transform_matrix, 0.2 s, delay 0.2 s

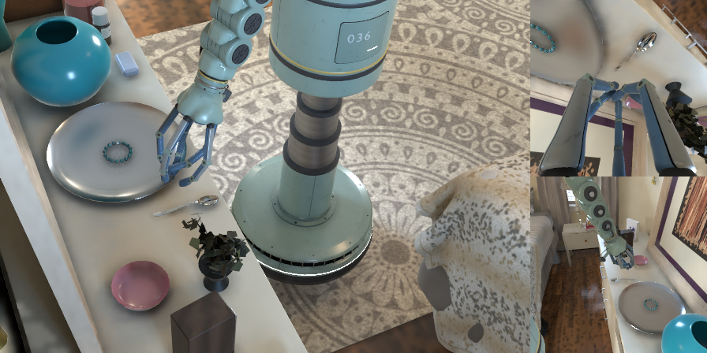R 313 -520 106, 16 -43 -89, 90 -30 31, 32, tips 0 -9 192, -12 4 177, 16 22 191, -17 24 191, -11 -4 192. Camera 1287 -854 1275, -58 32 -75, 42 90 6
matrix: 0.396 0.904 0.161 0.313 0.852 -0.296 -0.432 -0.520 -0.343 0.308 -0.887 0.106; gripper: 0.032; thumb: 0.000 -0.009 0.192; index: -0.012 0.004 0.177; middle: 0.016 0.022 0.191; ring: -0.017 0.024 0.191; little: -0.011 -0.004 0.192

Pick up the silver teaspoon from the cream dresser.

matrix: 0.396 0.904 0.161 0.312 0.852 -0.296 -0.432 -0.520 -0.343 0.308 -0.887 0.082; gripper: 0.031; little: -0.011 -0.004 0.191
